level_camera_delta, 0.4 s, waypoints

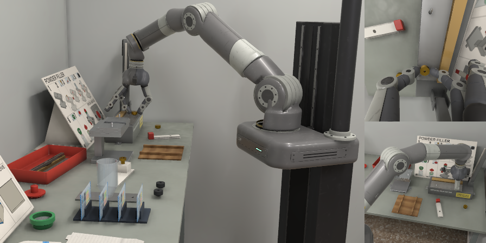R -195 392 1961, -5 100 0, -100 -5 0, 23, tips 0 -25 176, 30 109 170, 0 22 178, -30 106 170. Base. Camera 493, 0 22 98, 100 -2 0

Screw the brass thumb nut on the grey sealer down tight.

R500500501500407500507t500497500i500504497m500504500r500506496 B500500500
